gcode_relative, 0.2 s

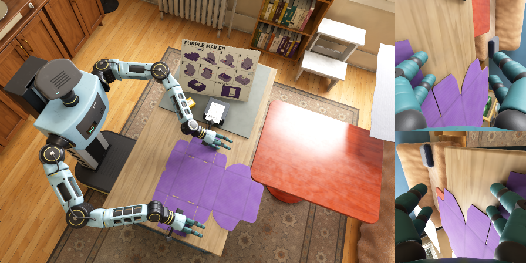R 737 -294 836, 83 -1 -55, -55 0 -83, 83, tips 19 -51 131, 19 48 131, -19 47 131, -19 -51 131. L 740 151 839, 84 10 -54, 55 -16 82, 85, tips 19 51 131, 19 -51 131, -19 -46 132, -19 51 131. Base. Camera 721 -404 2094, -10 42 -90, 94 33 5

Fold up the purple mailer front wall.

T1 G91 G1 X-30.6 Y0.2 Z-2.4 A0.0 B4.1 C-0.1 S89.7
T1 M100 (index) 0.0 2.2 -0.2
T1 M100 (middle) 0.0 2.0 -0.2
T2 G91 G1 X-30.3 Y1.3 Z-1.8 A0.2 B4.0 C0.6 S85.8
T2 M100 (middle) 0.0 -2.0 -0.5
